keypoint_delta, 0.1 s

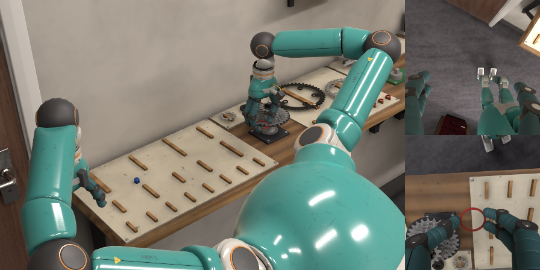R 123 962 1575, -2 100 -1, -79 -2 -61, 34, tips 0 -27 145, 12 24 146, -12 24 146. L -280 807 980, 0 100 0, 50 0 87, 126, tips 0 75 145, 12 -74 147, -12 -74 147. Base. Camera 1913, -3 53 85, 100 5 0

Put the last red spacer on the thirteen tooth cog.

R510475540489500489513500507t500506498i500496499m500495499 L500500500 B500500500
